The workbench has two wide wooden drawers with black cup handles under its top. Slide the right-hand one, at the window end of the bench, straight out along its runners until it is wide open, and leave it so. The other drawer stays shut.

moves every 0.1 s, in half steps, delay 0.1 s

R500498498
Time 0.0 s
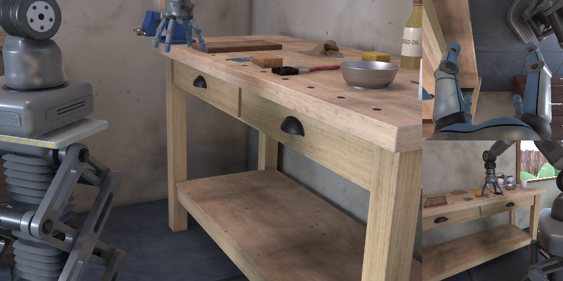C518 R477548621500600499407500537126t500427623i572500623m500572623r428500623e431470575

Ri502500499r498500499
Ri509500496r491500496
Ri512500494r488500494
Ri520500488r480500488
hold
Ri512500491r488500491
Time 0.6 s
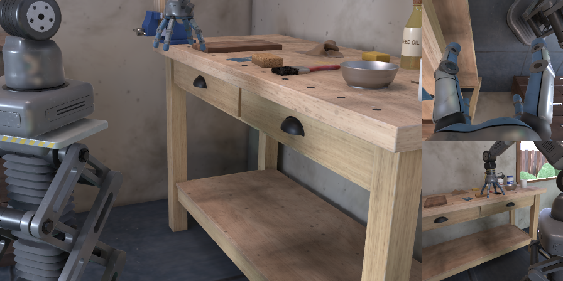C518 R477548621500600499407500537126t500427623i584500618m500572623r416500618e431470575

Ri506500495r494500495
hold
Rt500501500m500499500
R502500494502504498500t500512500m500488500
R505504488504510498500
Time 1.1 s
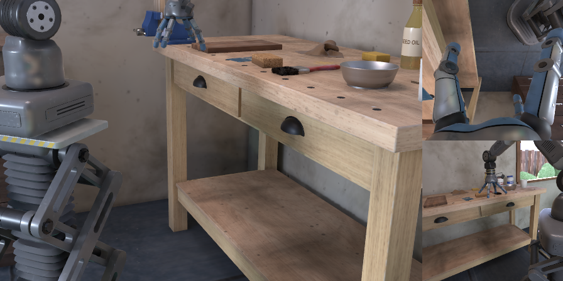C518 R477548621500600499407500537126t500428623i596500609m500572623r404500609e431470575

R509510482506518496500t500511500m500489500
R513516477508526494500t500507499m500490499
R517518475510530492500t500506500m500490500
R519520471512532492500t500505500m500489500
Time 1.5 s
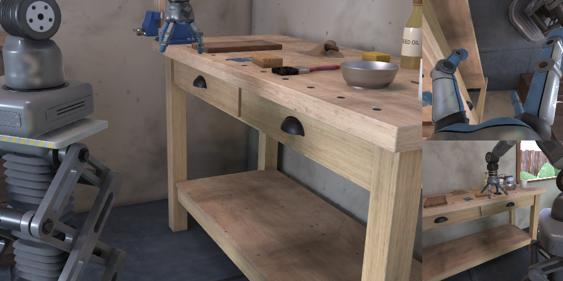C518 R479550618504600503413501549104t500441623i596500609m500559624r404500609e431468573

R519522471512534490500t500506500m500488500
R519522471512534490500t500507500m500489498
R519522471512534492500t500508500m500489495
R521522471514534491500t500508500m500488491
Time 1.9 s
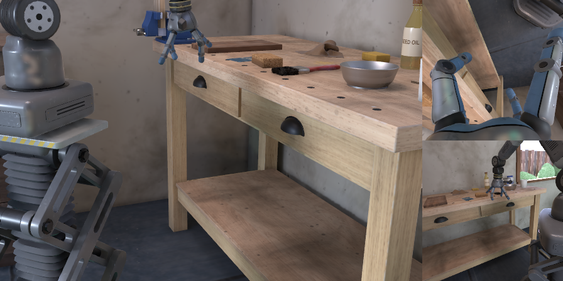C518 R483555613512599510428502569083t500448623i596500609m500545623r404500609e430466569

R521522471514534491500t500508499m500488490
R521522471514534491500t500507497m500489492
R523522473514534491500t500509494m500496496
R523522473516532491500t500510491m500497498
